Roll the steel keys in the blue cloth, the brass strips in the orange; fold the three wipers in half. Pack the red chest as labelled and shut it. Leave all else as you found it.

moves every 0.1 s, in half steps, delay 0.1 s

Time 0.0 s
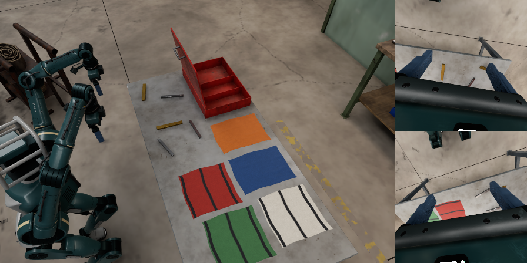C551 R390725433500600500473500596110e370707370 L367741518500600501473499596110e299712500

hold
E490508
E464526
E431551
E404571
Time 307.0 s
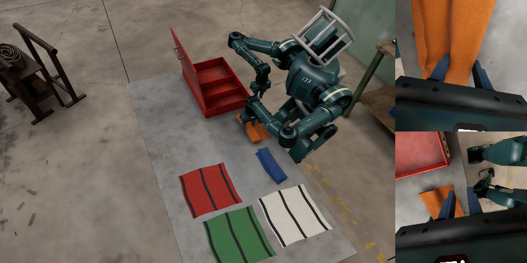C551 R585801549500600500594500533024e552744617 L567822509500600500406500467046e597758442

L500494500
hold
hold
hold
L492478497
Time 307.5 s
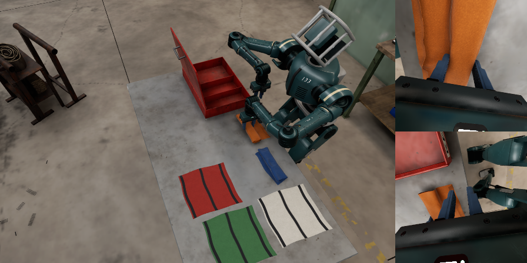C551 R585801549500600500594500533024e552744617 L567822509500600500406500467046e597758442

L485460495
L481452493
L479454493
L476456491e497470503
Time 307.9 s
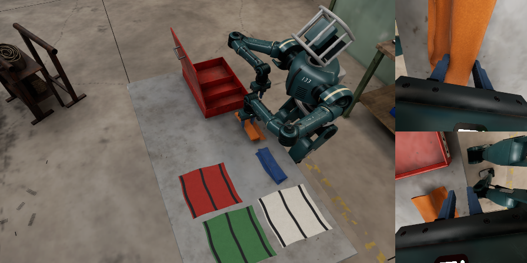C551 R585801549500600500594500533024e552744617 L562812507500600500406500467046e597754441

L476460491
L473462492
L472464490
L466462488
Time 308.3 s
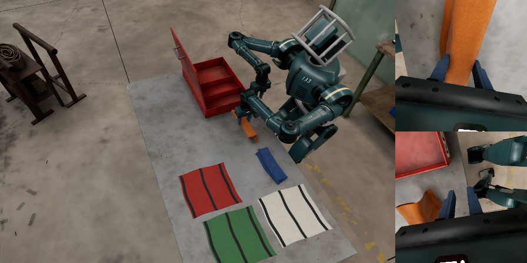C551 R585801549500600500594500533024e552744617 L556805505501600500406501467046e596749442

L464464487
L462468487499500502500
L464470487
L477480492
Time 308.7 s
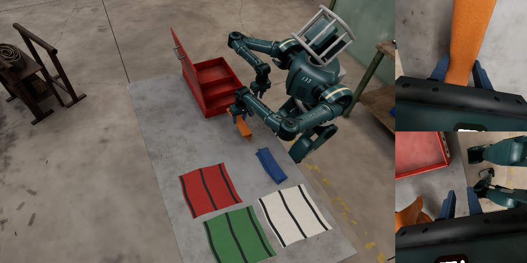C551 R585801549500600500594500533024e552744617 L549799503500600500406500467046e595746444

hold
L500496500
hold
hold
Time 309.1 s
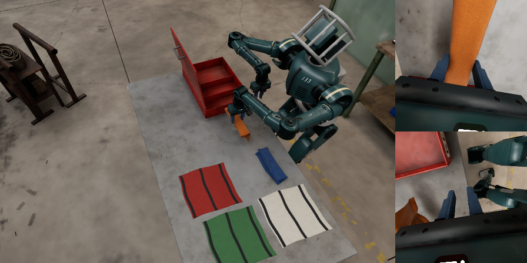C551 R585801549500600500594500533024e552744617 L548799502500600500406500467046e595746445

hold
hold
hold
hold
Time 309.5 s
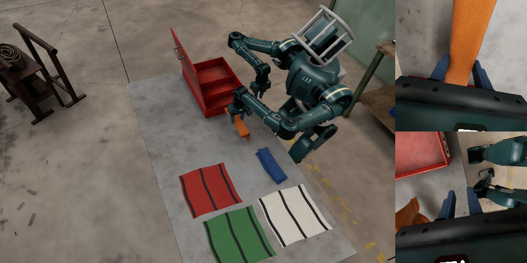C551 R585801549500600500594500533024e552744617 L548799502500600500406500467046e595746445

hold
hold
hold
hold
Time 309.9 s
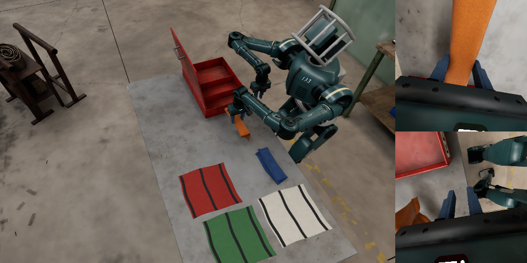C551 R585801549500600500594500533024e552744617 L548799502500600500406500467046e595746445

hold
hold
hold
hold
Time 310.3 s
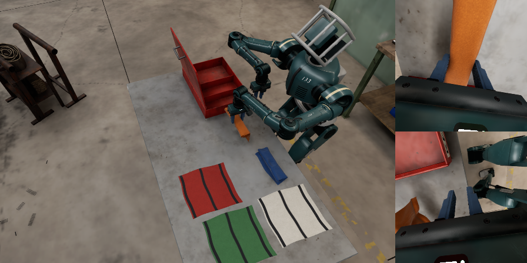C551 R585801549500600500594500533024e552744617 L548799502500600500406500467046e595746445

hold
hold
L506506502
L511516504
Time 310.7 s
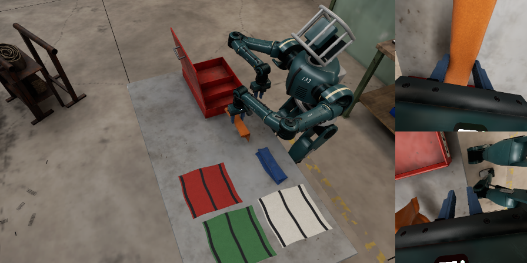C551 R585801549500600500594500533024e552744617 L548800503500600500406500467046e595747444

L513518505
L515514505
L517510506
L521506507
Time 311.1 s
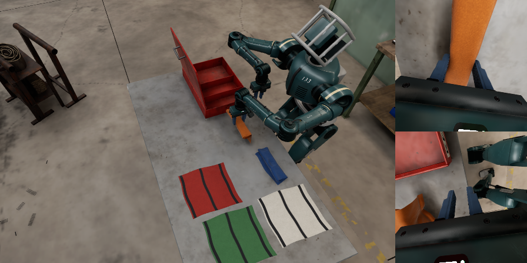C551 R585801549500600500594500533024e552744617 L552804504500600500406500467046e596749443

L523504508
L524504509e505498493
L526504509e502498494
L526504509e504498495
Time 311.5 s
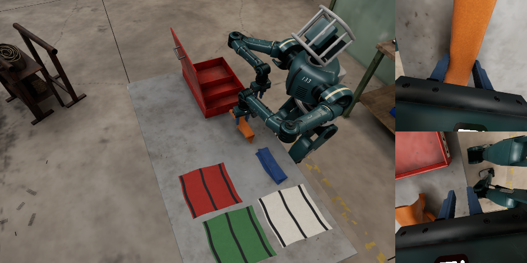C551 R585801549500600500594500533024e552744617 L558806506500600500406500467046e597749442

L524506509
L524508509
L524512509
L524514509
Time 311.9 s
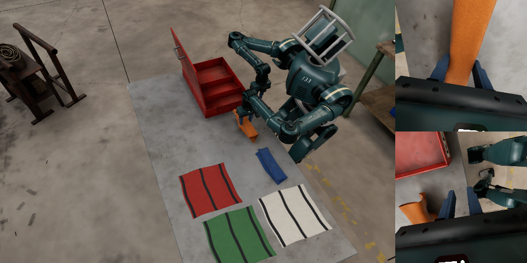C551 R585801549500600500594500533024e552744617 L563810508500600500406499467046e597751442

L523514508
L521516507
L519516507
L517516506501500498500
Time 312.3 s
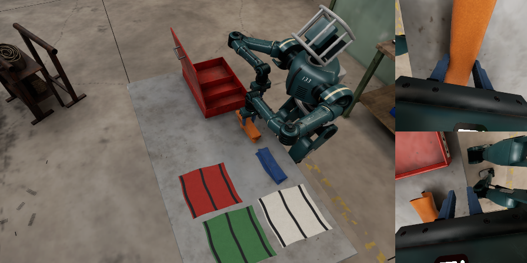C551 R585801549500600500594500533024e552744617 L567814509500600500406500467046e597753441

L515516505
L513516505
L513516505
L515516505
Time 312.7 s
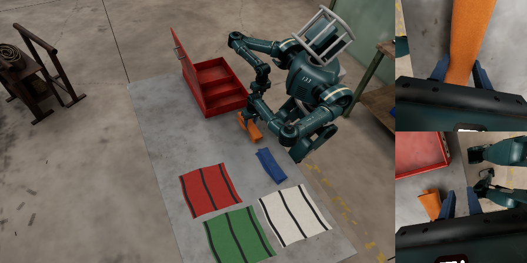C551 R585801549500600500594500533024e552744617 L570818510500600500406500467046e598756441

L517518506
L517516506
L517514506
L517512506
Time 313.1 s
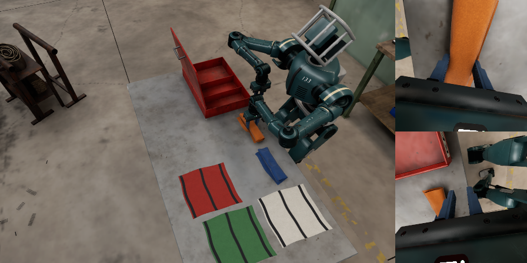C551 R585801549500600500594500533024e552744617 L573823511500600500406500467046e598759441

L519508507
L517502506
L515498505
L513498505e499498502
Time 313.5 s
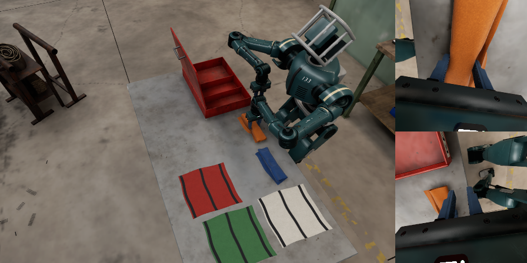C551 R585801549500600500594500533024e552744617 L577825513500600500406500467046e598760442

L513500505e497494501
L509500503
L506500502
L504498501
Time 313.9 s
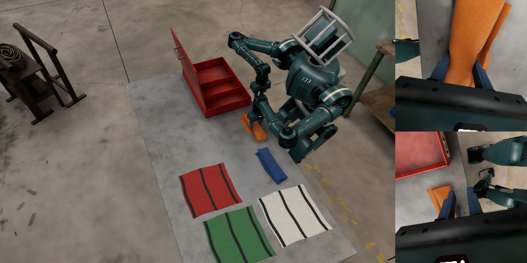C551 R585801549500600500594500533024e552744617 L579825513500600500406500467046e598760442

L504500501
L502500501
hold
hold
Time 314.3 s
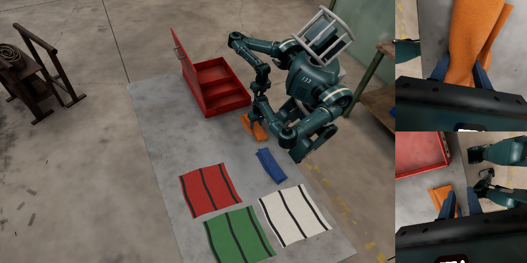C551 R585801549500600500594500533024e552744617 L579826513500600500406500467046e598760442

hold
L500500500500500500512
hold
hold
hold
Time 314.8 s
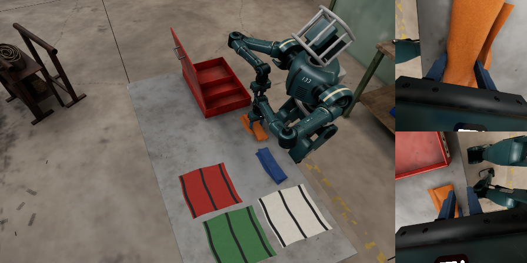C551 R585801549500600500594500533024e552744617 L579826514500600500406500467058e598760442

L500496500
L502486501
L503472499
L501458498
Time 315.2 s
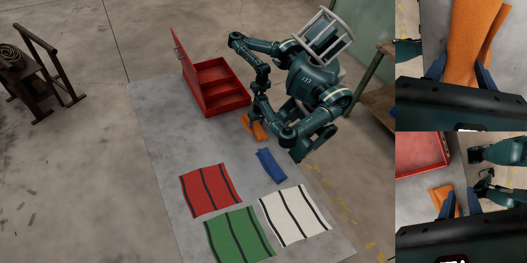C551 R585801549500600500594500533024e552744617 L580823514500600500406500467058e598758442

L498462499
L500482500
L500496500
hold
